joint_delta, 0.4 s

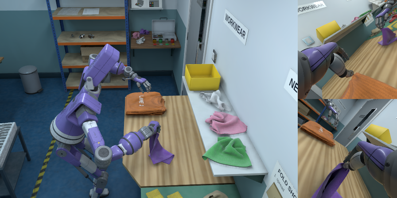R joints 73 66 -54 114 104 -34 -43, 497 -129 966, 29 36 -88, 33 83 45, 0, tips 16 39 125, 22 54 126, 4 52 126, -12 47 121. L joints 97 102 -85 117 153 -22 -74, 447 328 1002, 40 -31 -87, -68 53 -50, 41, tips 16 -19 125, 21 -74 126, 4 -75 125, -13 -75 121. Torso joints 419. Base. Camera 378 -1474 2141, 5 83 -56, 100 -5 1

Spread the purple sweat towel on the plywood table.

R521424420566167481782500t505543475i496473486m500486492r500500500 L507505493493512489486501t500500500i500500500m500500500r500500500 B500500500
